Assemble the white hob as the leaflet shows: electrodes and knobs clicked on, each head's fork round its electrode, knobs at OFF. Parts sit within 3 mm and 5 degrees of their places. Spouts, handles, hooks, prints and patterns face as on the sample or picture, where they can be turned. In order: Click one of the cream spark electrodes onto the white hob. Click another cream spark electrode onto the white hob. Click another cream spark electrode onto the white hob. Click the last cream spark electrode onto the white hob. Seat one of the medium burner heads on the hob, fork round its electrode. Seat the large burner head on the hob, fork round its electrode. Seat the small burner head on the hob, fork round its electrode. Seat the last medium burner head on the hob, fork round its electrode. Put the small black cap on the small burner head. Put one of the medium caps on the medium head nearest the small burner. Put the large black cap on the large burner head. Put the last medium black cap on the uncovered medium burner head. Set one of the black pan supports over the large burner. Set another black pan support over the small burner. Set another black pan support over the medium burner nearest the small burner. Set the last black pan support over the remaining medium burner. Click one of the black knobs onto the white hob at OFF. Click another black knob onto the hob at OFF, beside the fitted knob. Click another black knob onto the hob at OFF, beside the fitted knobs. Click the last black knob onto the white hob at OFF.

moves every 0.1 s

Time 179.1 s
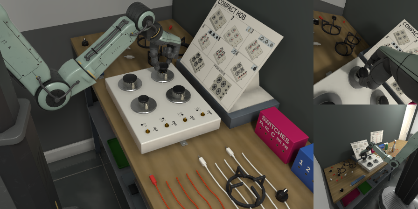C541 R503662496500600501572499569024t519525648i520583650m508554576r487552567e420640427

hold
hold
R500503500
R500507500
R500509500
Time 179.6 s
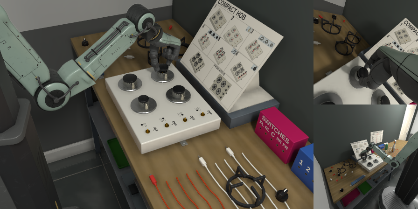C541 R503664496500600501572499569024t519525648i520583650m508554576r487552567e419640427

R500509500
R500507500
hold
R500501500
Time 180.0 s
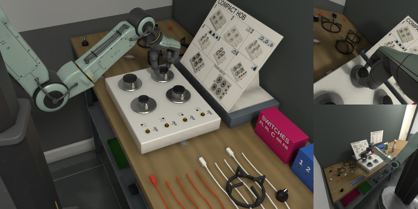C541 R503666496500600501572499569024t519525648i520583650m508554576r487552567e419641426

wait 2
Rt500507499i501493499
Rt500502500i500498500
Rt500499500i500501500
hold
Rt500499500i500501500
Rt500499500
Rt501497500i500503500
Rt501493500i500508500m500499504r500499504
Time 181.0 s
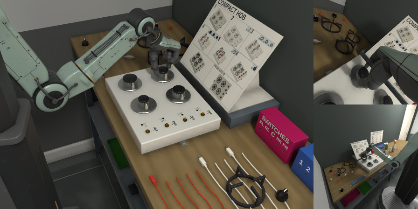C541 R503666496500600501572499569030t519522649i520587650m508554576r487552567e418641426

Rt500494500i500508500m500500507r500498506
Rt500497500m500500507r500499507
Rt500501500m500500507r500499507
Rt500501500m500499506r500499506
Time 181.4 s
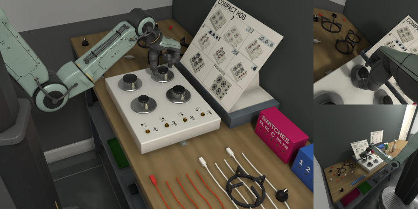C541 R503666496500600501572499569037t520518649i520593650m508554584r487550575e418641426

Rm500499505
Rr500499502
Rm500500502
Rr500500501
hold
Rt500502500i500498500
R500498500
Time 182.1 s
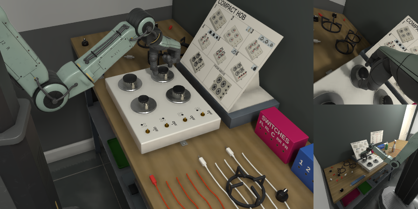C541 R503666496500600501572499569035t520518649i520593650m508553590r487549580e418641426

R500496500t500506499i500494499m500500498r500500499
R500490501500499500500t500502500i500498500m500499500r500499500
R499484503t500503500i500496500m500499500r500500499
R497481512500498500500t500499500i500501500m500500501r500500501
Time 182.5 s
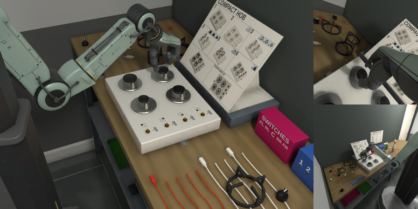C541 R503663497500600501572499570030t520522648i520590650m508552589r487548579e420640427

R494481522501495500500
R491486534501493499500t500499500
R489494542501491499500
R488501547501490499500
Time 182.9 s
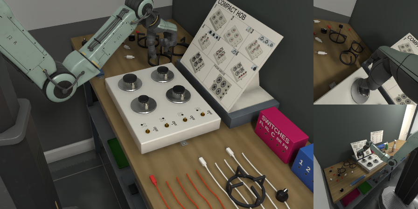C541 R500656511501600502564498577031t520522648i520590650m508552590r487548580e424637434

R488505548501490499500
R488507548502490499500
R488507549502490499500
R488508548502490499500
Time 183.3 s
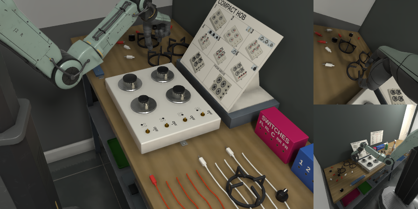C541 R495658530502600503553496585031t520522648i520590650m508552590r487548580e426633444

R488508548502490499500
R488509548503490499500
R488511548503490499500
R488513546502490500500
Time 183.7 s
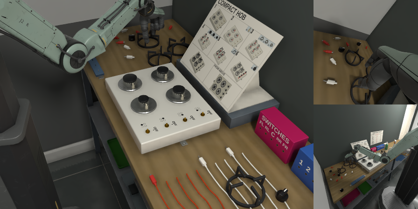C541 R490662552502600506539494592031t520522648i520590650m508552590r487548580e429626455

R489513544502491499500
R491512538503492499500
R493510529502494499500
R496506516502497500500
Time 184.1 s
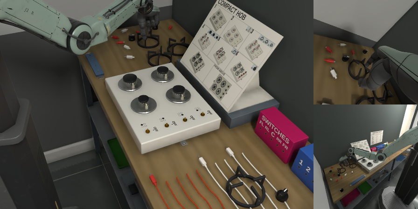C541 R486668572502600508526492596031t520522648i520590650m508552590r487548580e432617466

R499503507
R500501502501499500500
hold
hold
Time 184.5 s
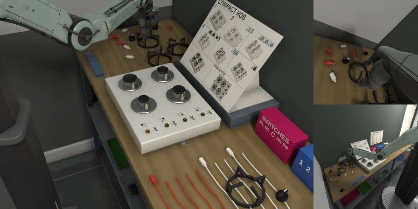C541 R485669574502600509524491597031t520522648i520590650m508552590r487548580e433616467

hold
hold
R501511500500501500500t500503500i500497500
R501522500500501499500t500507500i500494500
R500520500t500510500i500491500
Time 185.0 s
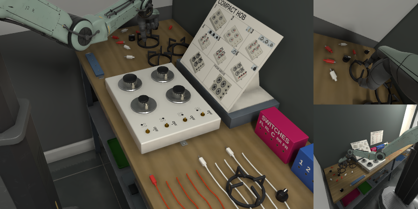C541 R486672573502600509525491596029t520523648i520589650m508552590r487548580e433616467

R500511500t500507500
R500504500t500504499i500495499m500500499r500500499
Rt501511497i502488497m500500496r500500496
Rt502520495i503479494
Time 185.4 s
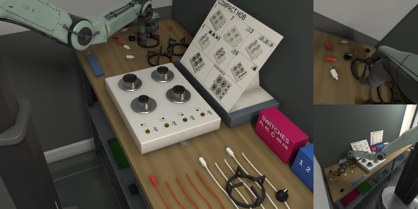C541 R486676574503600509525491596019t520530648i520583650m508552589r487548579e433616468

Rt502521494i503479493m500500496r500500496
Rt502523494i504477493m500500496r500500497
Rm500500496r500500497
Rt502523494m500500496r500500497
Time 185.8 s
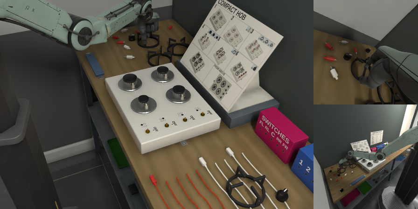C541 R486677574503600509525491596017t520531648i521581649m508552583r487549574e433616468

Rm500500496r500501497
hold
Ri503477493m500500497r500501497
hold
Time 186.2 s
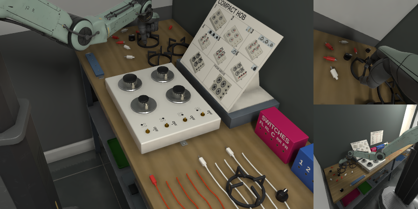C541 R486677574503600509525491596016t520531648i521581649m508553578r487550571e433616468

R500499500m500501498r500501497
R500498500
R500493500
R500488500m500501499r500501499
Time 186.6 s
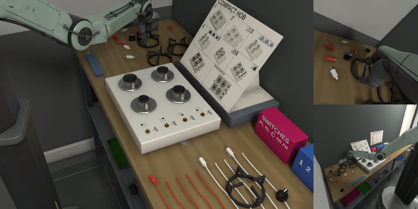C541 R486676574503600509525491596017t519531648i521581649m508553577r487551568e433616467

R500482499
R499478496
R498477487
R497479478500501500500
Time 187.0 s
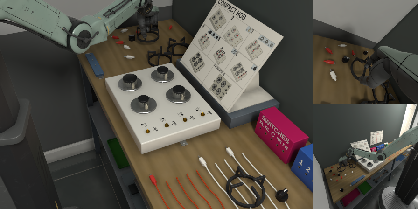C541 R485667571503600509525491596017t520531648i521581649m508554576r487551567e432619465

R495480468500502500500
R495481461
R494482456500501501500
R493483454500502501500
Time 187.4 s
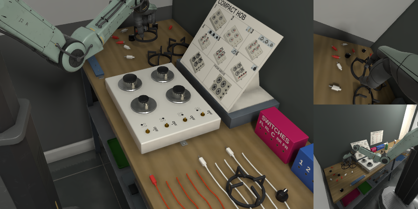C541 R483659555503600509527490596017t519531648i521581649m508554576r487551567e427628454

R493487451
R493490450499502500500
R493491450
R493492450499502501500
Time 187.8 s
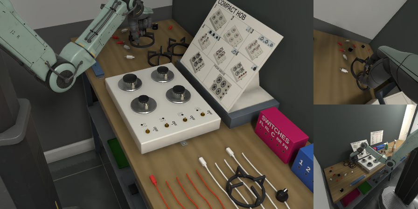C541 R479654533504599509530490595017t519531648i521581649m508554576r487551567e420637440

R493493449499502501500t504523493
R493493449499502501500
R493493449
R493493449500502500500
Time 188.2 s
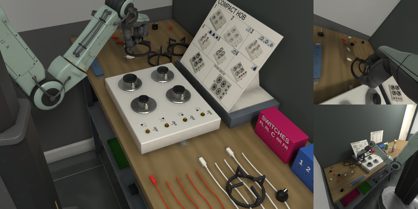C541 R476651513503600509533490594017t521531648i521581649m508554576r487551567e413642427

R493495450
R493498450499502501500
R493503451499502501500
R494508452499502500500
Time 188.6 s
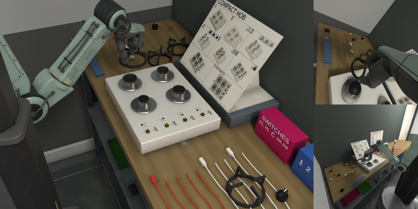C541 R472650489504600509536490593017t521532648i521581649m508554576r487551567e404645416

R495510460
R495509469
R497506481
R499503492500501501500
